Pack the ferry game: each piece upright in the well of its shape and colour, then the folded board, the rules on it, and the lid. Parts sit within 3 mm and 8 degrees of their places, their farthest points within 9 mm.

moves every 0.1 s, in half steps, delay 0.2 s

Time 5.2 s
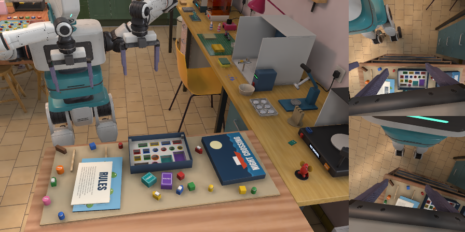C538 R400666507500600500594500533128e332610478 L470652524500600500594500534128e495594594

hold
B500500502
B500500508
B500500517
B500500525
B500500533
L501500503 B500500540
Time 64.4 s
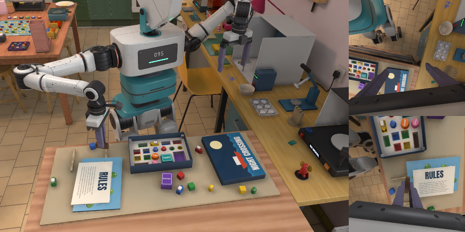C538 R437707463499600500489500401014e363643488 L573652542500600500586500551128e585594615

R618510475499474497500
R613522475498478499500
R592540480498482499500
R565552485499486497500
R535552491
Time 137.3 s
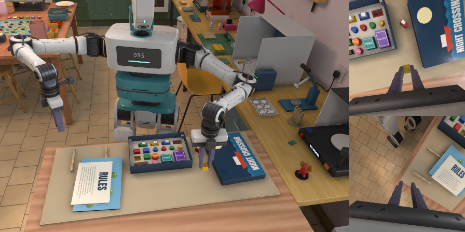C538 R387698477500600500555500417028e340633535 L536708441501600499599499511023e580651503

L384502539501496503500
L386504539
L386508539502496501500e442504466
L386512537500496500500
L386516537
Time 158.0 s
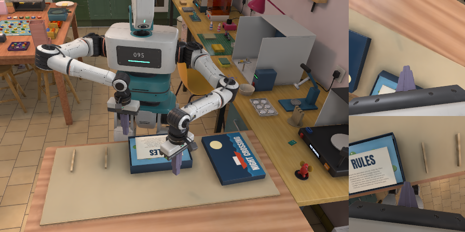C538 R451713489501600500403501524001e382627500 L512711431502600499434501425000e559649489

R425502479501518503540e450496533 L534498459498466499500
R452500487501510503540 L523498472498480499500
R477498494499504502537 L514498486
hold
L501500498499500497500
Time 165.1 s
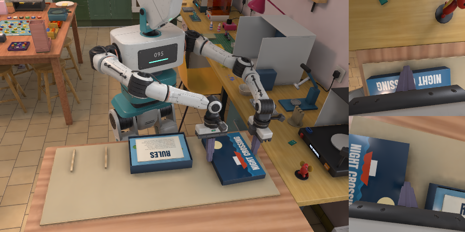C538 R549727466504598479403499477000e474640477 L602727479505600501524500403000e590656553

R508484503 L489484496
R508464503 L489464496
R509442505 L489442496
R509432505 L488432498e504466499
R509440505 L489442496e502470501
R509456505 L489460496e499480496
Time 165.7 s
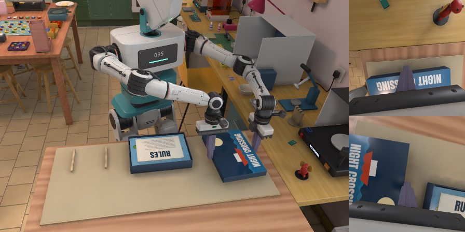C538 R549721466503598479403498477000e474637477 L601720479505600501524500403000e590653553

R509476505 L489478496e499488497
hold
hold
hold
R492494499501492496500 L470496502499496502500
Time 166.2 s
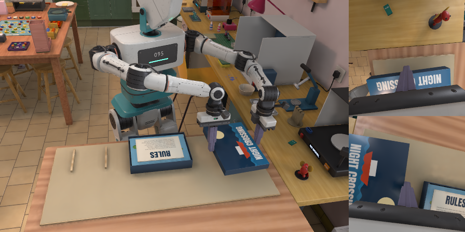C538 R549712466503598479403498477000e473632477 L601711479505600501524500403000e591648553

R470492493501484496500 L446494508499488502500
R450492484501476496500 L417492519499476504500
R438492477501466498500 L397494526499468504500
R439494474501460498500 L389496530499462502500
R446494474501456498500 L389496530501460503500
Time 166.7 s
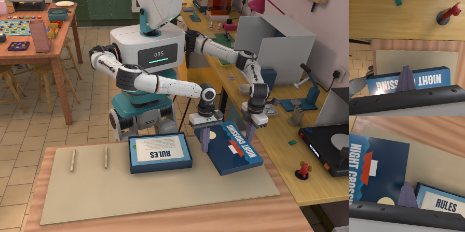C538 R540711463506598480407499464000e464630471 L590711482505600501537499407000e593649556

R453496477503456499500 L394496529499458504500e500502500
R461496479503456499500 L394498529499458504500
R466496481503456497500 L397498526499458504500
R469496485501456496500 L396498522501458504500
R471498487501456498500 L395498519501458504500
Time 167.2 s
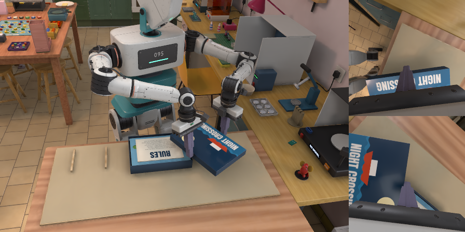C538 R524710454513598484428498430000e444629462 L563710492505600502570499428000e594651557

R474498490503456499500e458504493 L394496517499458504500
R475498493503456499500e463502495 L393498514497458503500
R474498497503456499500 L392498510497458503500
R472500500503456499500 L389498506499456502500e456502450
R470502502503456499500 L386498503499456502500e452484446
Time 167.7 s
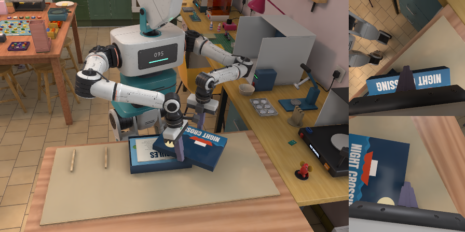C538 R515710448518598490461498408000e430631460 L536710498502600504592499461000e588654550

R466502507503456499500 L383498500497458501500e442478443
R462502510504456499500 L382500497497458501500
R455504513504458501500 L379502494497460503500
R450506514502464501500 L386504491497464503500
R458508515502474501500 L412504491497472501500
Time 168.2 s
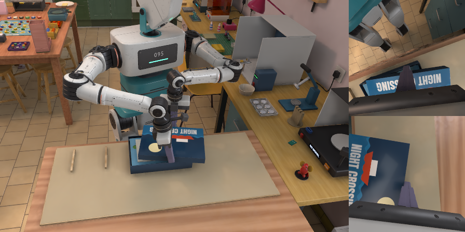C538 R505711447521598499500499400000e419633459 L505711501501600505600499500000e572652535

R469508514504484501500 L443504492497482501500
R483506511504492501500 L476504491
L495502492
hold
hold
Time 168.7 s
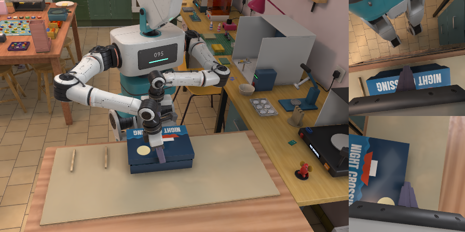C538 R497712447521598502517499401000e411635460 L488712501500600505599500517000e557654526

R501510509508498503500 L505496491503498503500
R504518508512498507500 L508496490507498505500
R504520508511500506500 L510502491505500504500
R501514509 L505508491
R496508511 L500506494
R493504512 L498502495
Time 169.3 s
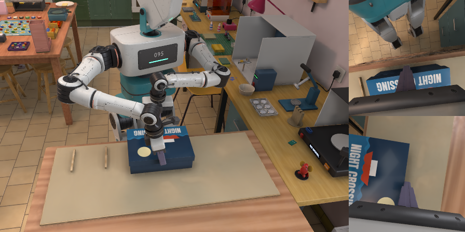C538 R498715447518598507517504402000e414637459 L489713500497600509599502517000e558655527

R496504511503500499500 L500506494496498499500
R498506512501498496500 L502510494495498496500
R498508510499498496500 L503514492493500495500
R498508510499500497500 L503516492493500495500
hold
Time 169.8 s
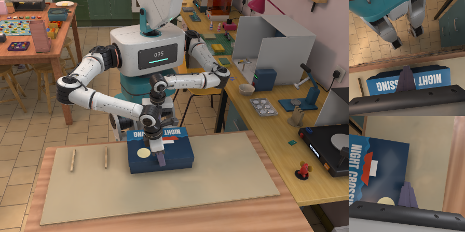C538 R497716447519598506517503402000e412638460 L488715501497600508599501517000e557656527

hold
R498502510502498501500
hold
R498504510 L503500492
R498512510 L503508492
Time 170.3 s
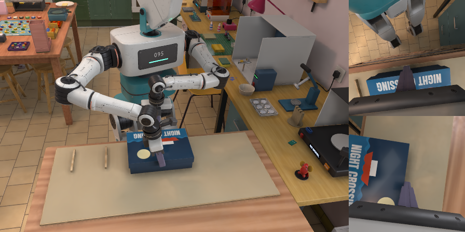C538 R497717447521598504517500401000e411638460 L488717501499600506599500517000e557656527

R498520510 L503518492
R501522509 L505520493
R501516509 L505516493
R501502503500500500500 L503506499496498501500
R501486496 L501494504494498500500
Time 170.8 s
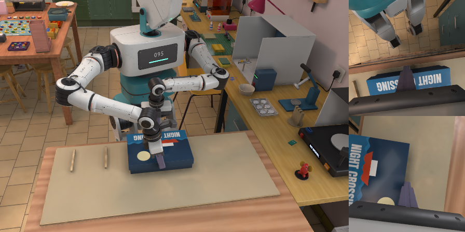C538 R497721447521598504517500401000e411639460 L488720501499600506599500517000e557658527

R500472494 L500478506
R501464498499500502500 L501468503
R498472512 L502472488
R495484526 L504484476
R494500528e490488503 L506498472
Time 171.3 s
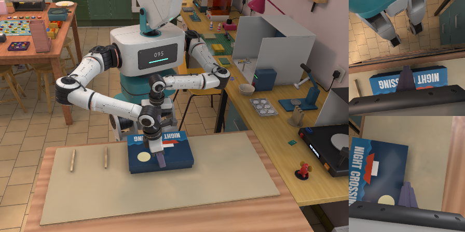C538 R498716447520598504517500401000e412638460 L488717501499600503598500518000e558657527

R496512524e493496502 L505512474e496498499
R499516515 L504518484e496500499
R498516506 L500516494
R499510502 L500512500
hold
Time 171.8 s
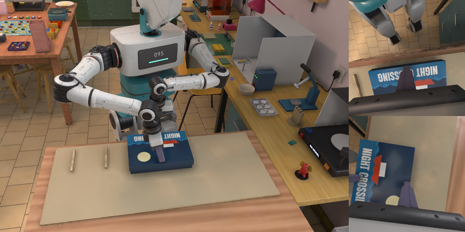C538 R497717453520598503517500401000e410636460 L489717495499600504598500518000e557655527

hold
R498492499 L502496501
R494476498500500500540 L505478504500500500540
R485450495499500502540 L514452514500500500540
R472430494500500506540 L525432524500500500540
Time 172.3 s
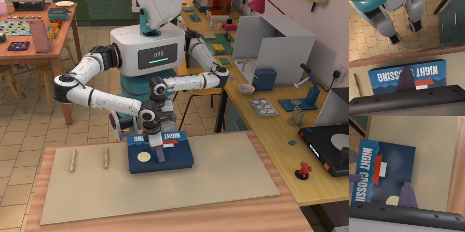C538 R496716453520598503517500401000e410637460 L489716495499600503598500518000e557655527

R463422491498500510540 L536422530498500499540e541442515
R458420487498500510540e492480505 L541420534498500499540e544428520
R457428489498500510539e483466511 L537428533500500500540e539436523
R463442491499500508500e483462513 L530442528500500500539e532440522
R475458493 L522458521e521454518
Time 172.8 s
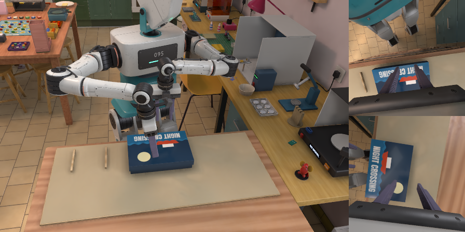C538 R488696450513599502517500402082e405630462 L498697503500600501598500517060e566643530

R485472495 L516472514
R491488497499500502500 L509486505
hold
R500500500
hold
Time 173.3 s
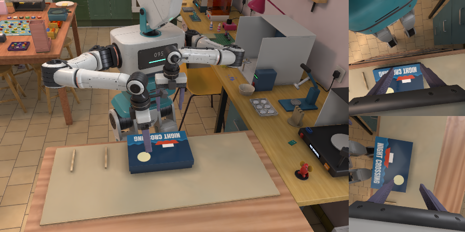C538 R482688449510599501517500402089e402625464 L503688507499600501598500518089e571634534

hold
hold
hold
hold
hold
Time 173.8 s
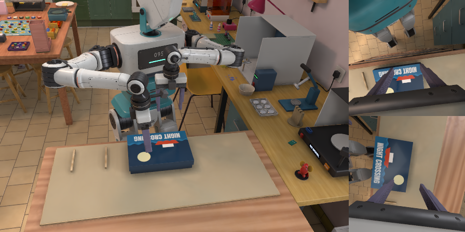C538 R482688449510599501517500402089e402625464 L502688507500600501598500517089e571634534

hold
hold
hold
hold
hold
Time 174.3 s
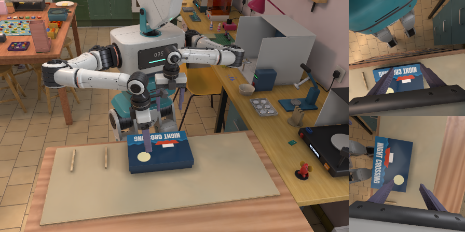C538 R482688449510599501517500402089e402625464 L502689507500600501598500517089e571634534

done
